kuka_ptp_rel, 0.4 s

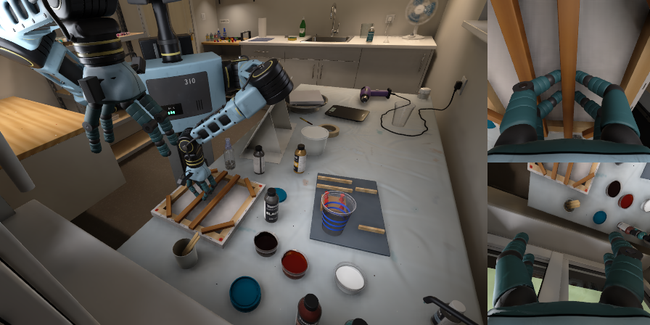R joints 138 17 -122 66 136 -98 -21, 509 -124 407, 0 0 -100, 50 87 0, 112, tips 19 -66 131, 19 66 131, -19 66 131, -19 -66 131. L joints 102 2 -122 122 83 -60 158, 256 -5 30, 2 4 -100, -76 -64 -4, 12, tips 18 14 129, 19 -15 130, -19 -15 130, -19 14 130. Torso joints 640. Base. Camera 917 -56 602, -78 25 -57, 35 94 -6

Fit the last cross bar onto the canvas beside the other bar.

R: PTP_REL {A1 0.05, A2 0.06, A3 0.01, A4 0.13, A5 -0.01, A6 0.04, A7 0.06}
L: PTP_REL {A1 0.41, A2 0.35, A3 0.56, A4 0.25, A5 0.61, A6 -0.39, A7 -0.34}
L: GRIP(0.0)
